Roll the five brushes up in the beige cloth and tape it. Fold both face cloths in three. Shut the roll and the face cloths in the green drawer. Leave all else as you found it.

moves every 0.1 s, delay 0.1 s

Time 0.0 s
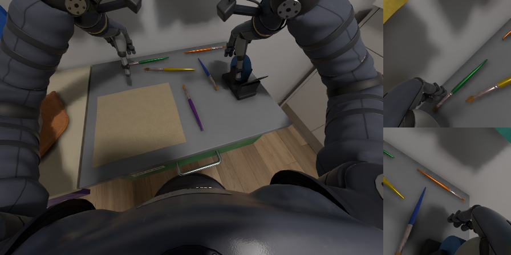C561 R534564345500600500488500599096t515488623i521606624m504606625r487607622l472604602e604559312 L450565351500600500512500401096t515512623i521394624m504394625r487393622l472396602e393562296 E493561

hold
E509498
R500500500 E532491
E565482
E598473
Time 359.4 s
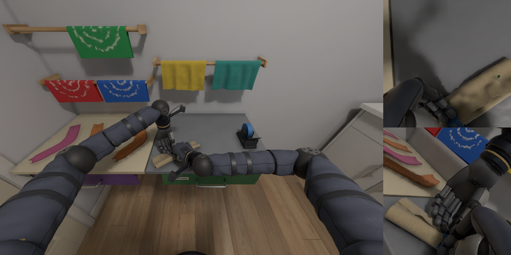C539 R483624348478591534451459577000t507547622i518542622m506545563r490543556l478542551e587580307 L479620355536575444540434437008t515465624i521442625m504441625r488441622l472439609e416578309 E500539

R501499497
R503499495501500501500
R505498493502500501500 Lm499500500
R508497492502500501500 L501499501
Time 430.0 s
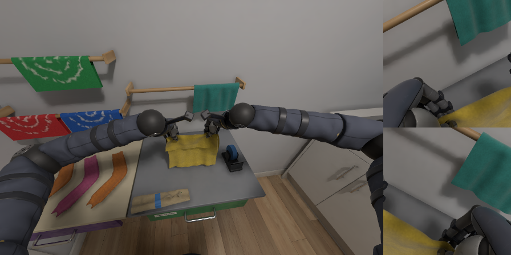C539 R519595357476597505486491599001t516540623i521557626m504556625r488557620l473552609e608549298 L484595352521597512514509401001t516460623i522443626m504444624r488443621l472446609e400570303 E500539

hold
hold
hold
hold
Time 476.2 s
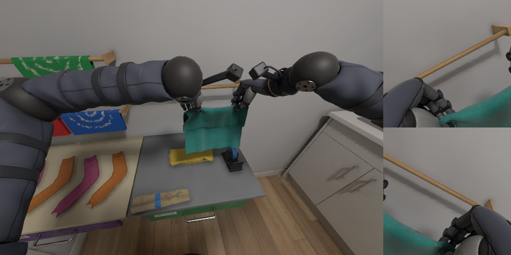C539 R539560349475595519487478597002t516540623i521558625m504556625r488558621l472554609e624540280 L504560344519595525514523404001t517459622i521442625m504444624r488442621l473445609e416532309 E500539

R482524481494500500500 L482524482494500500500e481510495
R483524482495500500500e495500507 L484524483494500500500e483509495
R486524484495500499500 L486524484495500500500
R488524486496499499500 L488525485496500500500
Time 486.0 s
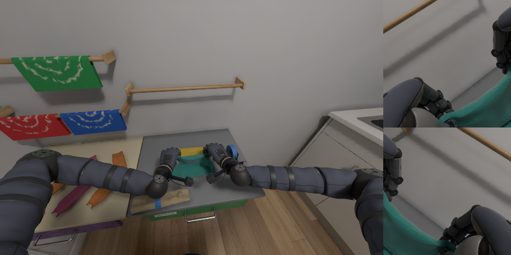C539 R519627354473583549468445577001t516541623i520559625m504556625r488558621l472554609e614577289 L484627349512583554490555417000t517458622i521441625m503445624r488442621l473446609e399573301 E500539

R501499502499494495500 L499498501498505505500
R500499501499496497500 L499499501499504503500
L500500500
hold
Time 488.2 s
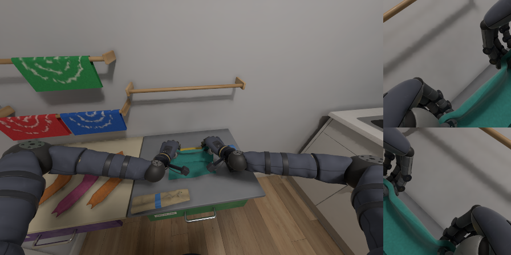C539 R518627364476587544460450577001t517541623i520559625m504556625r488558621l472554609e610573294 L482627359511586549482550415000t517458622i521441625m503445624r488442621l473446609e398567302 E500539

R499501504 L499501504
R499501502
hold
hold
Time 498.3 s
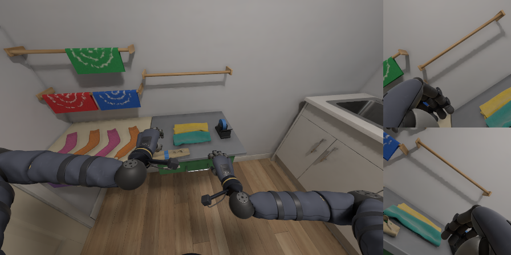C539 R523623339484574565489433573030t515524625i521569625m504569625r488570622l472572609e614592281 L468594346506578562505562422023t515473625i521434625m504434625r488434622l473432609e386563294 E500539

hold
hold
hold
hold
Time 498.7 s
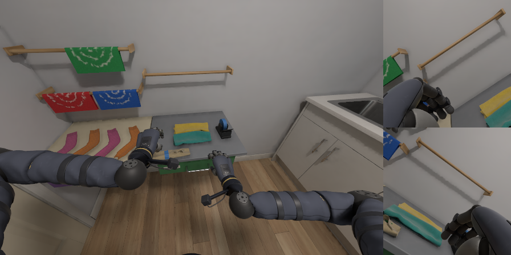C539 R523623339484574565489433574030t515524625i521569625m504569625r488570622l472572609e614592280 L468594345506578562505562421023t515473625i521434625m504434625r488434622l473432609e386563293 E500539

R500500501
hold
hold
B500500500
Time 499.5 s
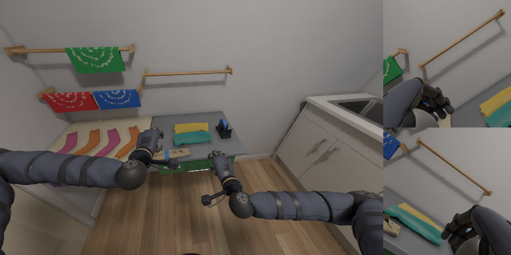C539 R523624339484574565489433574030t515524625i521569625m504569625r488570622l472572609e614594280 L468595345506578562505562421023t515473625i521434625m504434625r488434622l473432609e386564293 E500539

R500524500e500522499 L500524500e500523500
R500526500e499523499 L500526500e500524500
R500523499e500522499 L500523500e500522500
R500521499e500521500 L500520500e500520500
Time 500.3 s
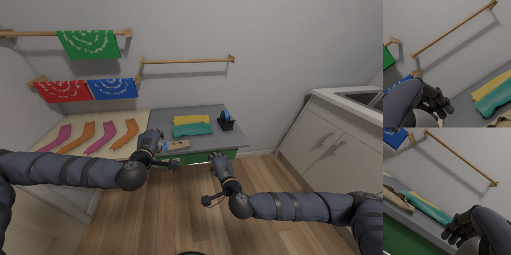C539 R523625339484574565489433574030t515524625i521569625m504569625r488570622l472572609e614594280 L468596345506578562505561421023t515473625i521434625m504434625r488434622l473432609e386565293 E500539

R500520500e500520500 L500520500e500520500
R500519500e500520500 L500519500e500520500
R500519500e500520500 L500519500e500520500
R500519500e500520500 L500520500e500519500
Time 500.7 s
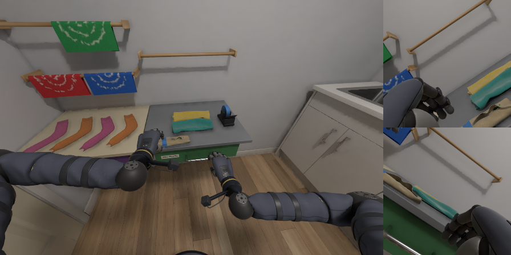C539 R523625339484574565489433574030t515524625i521569625m504569625r488570622l472572609e614594280 L468596345506578562505562421023t515473625i521434625m504434625r488434622l473432609e386565293 E500539

R500518500e500519501 L500518499e500518500
R500514500e501517502 L500513500e500516500
R500507500 L500507500
hold
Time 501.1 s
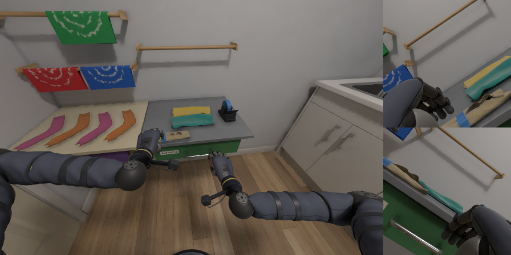C539 R523623339484574565489433574030t515524625i521569625m504569625r488570622l472572609e614592280 L468594345506578562505562421023t515473625i521434625m504434625r488434622l473432609e386563293 E500539

hold
R500501499
hold
hold
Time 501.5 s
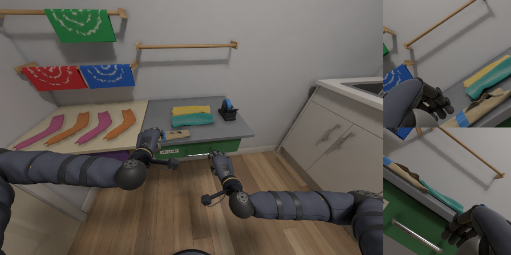C539 R523623339484574565489433574030t515524625i521569625m504569625r488570622l472572609e614592280 L468595345506578562505562421023t515473625i521434625m504434625r488434622l473432609e386563293 E500539

R498501501
R496502504501501500500
R492505508503501500500
R486507512504501499500
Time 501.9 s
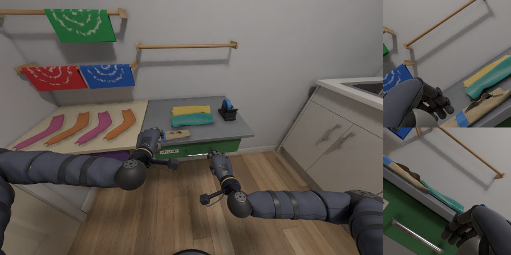C539 R522624341484573567490432572030t515524625i521569625m504569625r488570622l472572609e612594281 L468595345506578562505562421023t515473625i521434625m504434625r488434622l473432609e386563293 E500539

R483508514504502499500
R482508516505502499500
R481509517506502499500
R481509517505502499500e475511513
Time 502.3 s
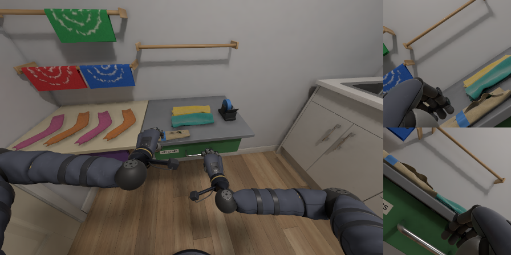C539 R514628348488568572491427567030t515524625i521569625m504569625r488570622l472572609e602600286 L468595345506578562505562421023t515473625i521434625m504434625r488434622l473432609e386563293 E500539

R484509515504502499500e478508511
R488508514504502500500e483507507
R492508512502501500500
R496508510
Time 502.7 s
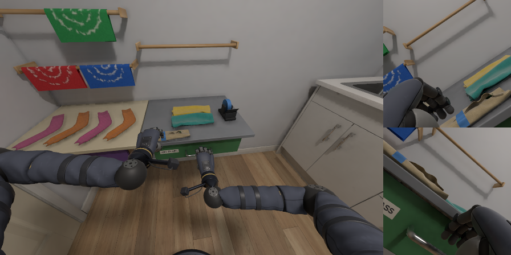C539 R509631355490565576492424564030t515524625i521569625m504569625r488570622l472572609e594603290 L468594345506578562505562421023t515473625i521434625m504434625r488434622l473432609e386563293 E500539

R498507509
R499507508
R499507508
R499507507
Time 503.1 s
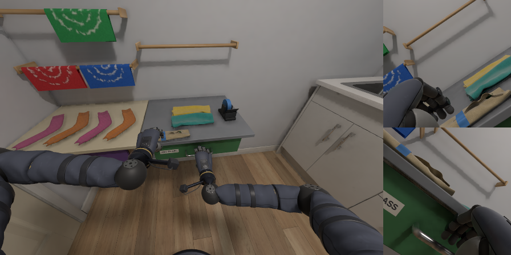C539 R508634358490565576492424564030t515524625i521569625m504569625r488570622l472572609e592604290 L468594345506578562505562421023t515473625i521434625m504434625r488434622l473432609e386563293 E500539

R499506506
R499503504
R500501502
hold
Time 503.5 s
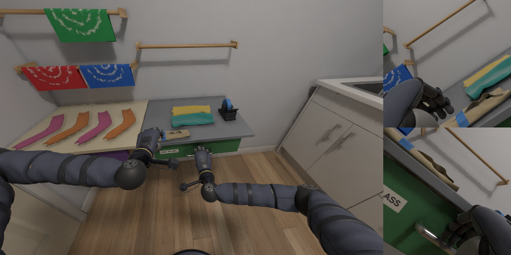C539 R507636360490565576492424564030t515524625i521569625m504569625r488570622l472572609e591604290 L468594345506578562505562421023t515473625i521434625m504434625r488434622l473432609e386563293 E500539

hold
R500500500
Rt500502500r500498500l500499500
Rt500506500i500496500m500495500r500494500l500495500
hold
Rt500506500i500496500m500495500r500494500l500495500
Rt500505500i500496500m500495500r500494500l500495500
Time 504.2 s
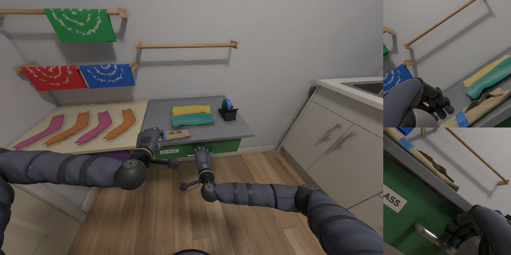C539 R508636360490565576492424564021t515530625i521566625m504565625r488564622l472567609e591604290 L468594345506578562505562421023t515473625i521434625m504434625r488434622l473432609e386563293 E500539

Rt500505500i500496500m500495500r500494500l500495500
Rt500505500i500496500m500495500r500494499l500495500
Rt500505500i500496500m500495500r500498499l500495500
Rt500505500i500496500m500495500l500495500
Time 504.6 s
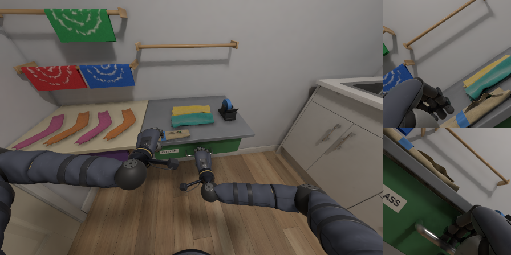C539 R507636360490565576492424564009t515536625i521561625m504559625r488559622l472561609e591604290 L468594345506578562505562421023t515473625i521434625m504434625r488434622l473432609e386563293 E500539

Rt500505500i500495500m500495500l500495500
Rt500505500i500495500m500495500r500499500l500498500
Rt500501499i500495500m500500499l500501500
Rt500504499i500499500m500499499l501499500
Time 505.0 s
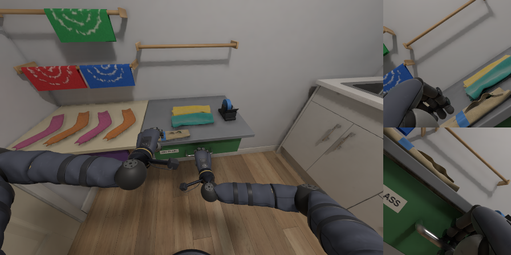C539 R507636361490565576491424564001t515539625i521556626m504554626r488559622l472558609e591604290 L468594345506578562505562421023t515473625i521434625m504434625r488434622l473432609e386563293 E500539

Rt501512496i500495498m500497498r500498499
Rt502519493i499491496m500494498r500497499
Rt502523490i499489495m500493497r500496498l500497499
hold
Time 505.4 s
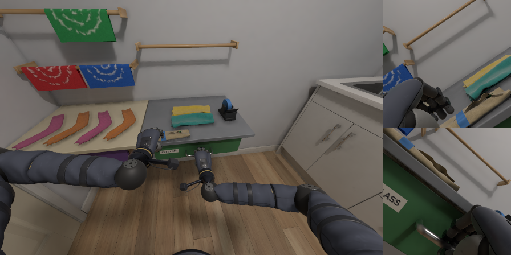C539 R508636361490565576491424564000t515542624i520555625m504553625r487558622l472558610e591604290 L468594345506578562505561421023t515473625i521434625m504434625r488434622l473432609e386563293 E500539

Rt502521491
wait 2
R500499498
R500499497
R501499495
R501500493
R501500490
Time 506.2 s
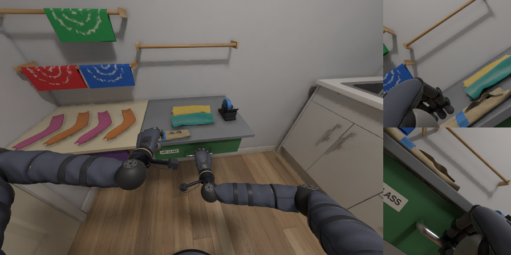C539 R508636360490565576491424564000t515542624i520555625m504553625r487558621l472558609e592604290 L468594345506578562505561421023t515473625i521434625m504434625r488434622l473432609e386563293 E500539

R502500486e503501497
R502500483e504501496
R503500480e505503494
R503500477e506504492
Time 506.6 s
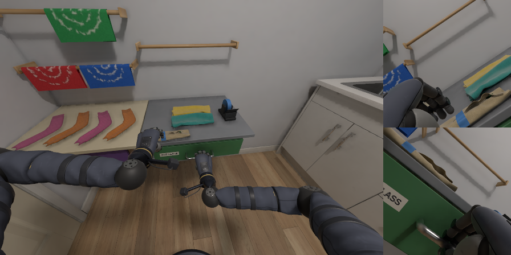C539 R508637354491565576491424564000t515542624i520555625m504553625r487558621l472558609e593605288 L468594345506578562505562421023t515473625i521434625m504434625r488434622l473432609e386563293 E500539

R503500476e506505492
R503500476e505505491
R503500476e505505491
R503500476t502519492l500496499e505505491
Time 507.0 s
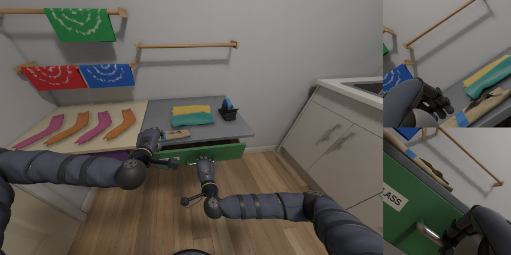C539 R510637345491565576491424564000t515542624i520555625m504553625r487558621l472559609e596607285 L468594345506578562505562421023t515473625i521434625m504434625r488434622l473432609e386563293 E500539

R503500475e505505491
R503500475e504505491
R503500475e504505491
R503500476e503506491
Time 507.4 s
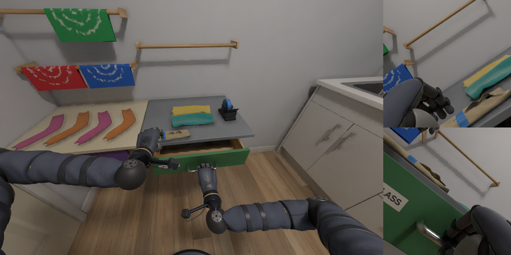C539 R511636335491565576491424564000t515542624i520555625m504553625r487558621l472558609e598609281 L468594345506578562505562421023t515473625i521434625m504434625r488434622l473432609e386563293 E500539

R503500476e503506491
R503500476e503506490
R503500476e502505490
R503500478e502504492
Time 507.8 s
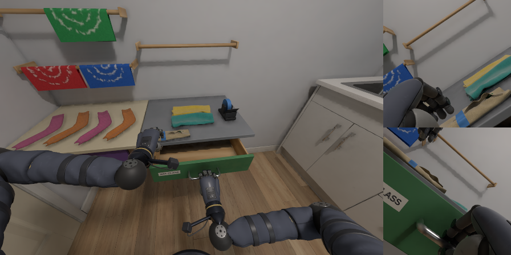C539 R512636326491565576491424564000t515542624i520555625m504553625r487558621l472558609e599610278 L468594345506578562505562421023t515473625i521434625m504434625r488434622l473432609e386563293 E500539

R502500481
R502500486
R501500491
R500500495
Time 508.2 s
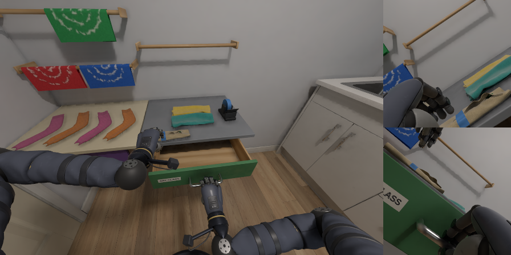C539 R513636319490565576491424564000t515542624i520555625m504553625r487558621l472558609e600612276 L468594345506578562505561421023t515473625i521434625m504434625r488434622l473432609e386563293 E500539

R500500497
hold
hold
R500500497
R501500495
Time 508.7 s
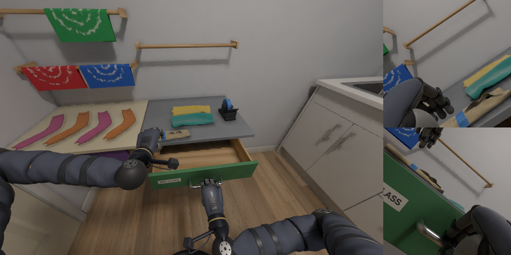C539 R513636318491565576491424564000t515542624i520555625m504553625r487558621l472558609e600612275 L468594345506578562505562421023t515473625i521434625m504434625r488434622l473432609e386563293 E500539

R501500492
R501500489
R502500487
R502500485
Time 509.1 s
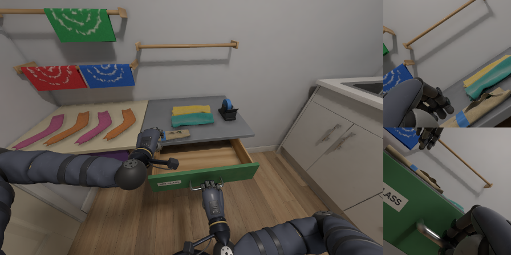C539 R513636315490565576491424564000t515542624i520555625m504553625r487558621l472558609e600613273 L468594345506578562505561421023t515473625i521434625m504434625r488434622l473432609e386563293 E500539

R502500484t501518492r501496498l500496499
R502500484e500503496
R502500484
R502500485
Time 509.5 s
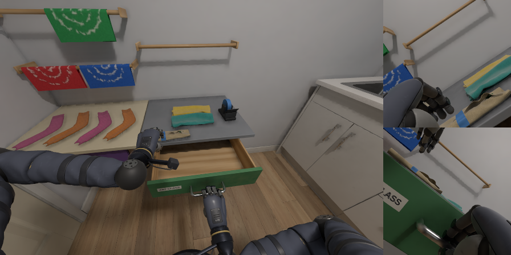C539 R514636310490565576491424564000t515542624i520555625m504553625r488558621l472558609e600614272 L468594345506578562505562421023t515473625i521434625m504434625r488434622l473432609e386563293 E500539

R502500486
R501500488
R501500491
R501500493
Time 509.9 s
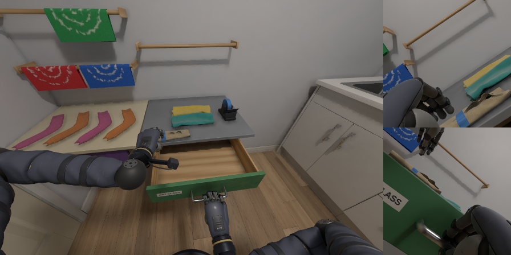C539 R515636304491565576491424564000t515542624i520555625m504553625r488558621l472558609e601615269 L468594345506578562505562421023t515473625i521434625m504434625r488434622l473432609e386563293 E500539

hold
hold
hold
R500500496
R501500494
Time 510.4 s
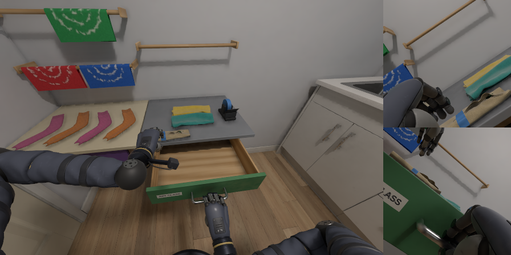C539 R515636304491565576491424564000t515542624i520555625m504553625r488558621l472558609e601616269 L468594345506578562505562421023t515473625i521434625m504434625r488434622l473432609e386563293 E500539

R501500493
R501500493
hold
R500500497
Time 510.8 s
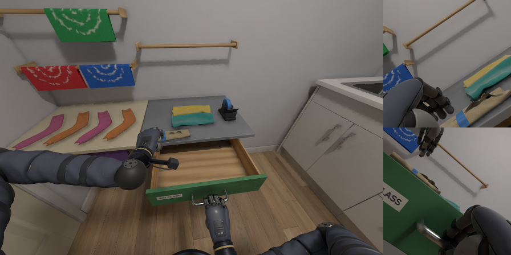C539 R515636301491565576491424564000t515542624i520555625m504552625r488558621l472558609e601616267 L468594345506578562505562421023t515473625i521434625m504434625r488434622l473432609e386563293 E500539

Rt501518493m501496498r500497499l500495499
hold
R500500498
R500500496
R501500494
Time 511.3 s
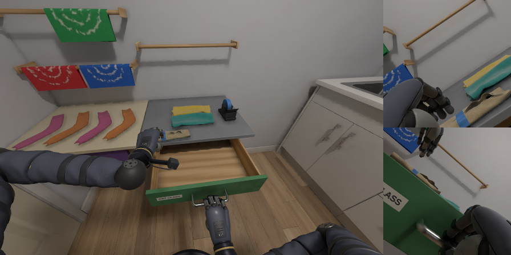C539 R515636301491565576491424564000t515542624i520555625m504553625r487558621l471558609e601616267 L468594345506578562505562421023t515473625i521434625m504434625r488434622l473432609e386563293 E500539

R501500492
R501500493
R500500495
R500500497
